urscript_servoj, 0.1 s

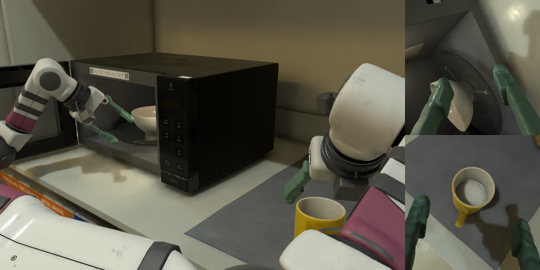R joints 25 86 78 -76 79 -33, 474 -421 156, 55 32 -77, 50 -87 0, 100. L joints 49 33 107 -138 102 -79, 553 163 125, 69 -24 -68, -65 23 -73, 52. Torso joints 583. Camera -7 -581 400, 73 61 -31, 64 -77 0
servoj([0.4299, 1.4993, 1.3571, -1.3198, 1.3863, -0.5732]) # right
rq_move(0) # right
servoj([0.8531, 0.5795, 1.8651, -2.4000, 1.7758, -1.3798]) # left
rq_move(121) # left
set_torso([0.583])

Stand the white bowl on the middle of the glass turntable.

servoj([0.4304, 1.4992, 1.3580, -1.3205, 1.3863, -0.5723]) # right
servoj([0.8588, 0.5579, 1.8867, -2.3875, 1.8076, -1.3821]) # left
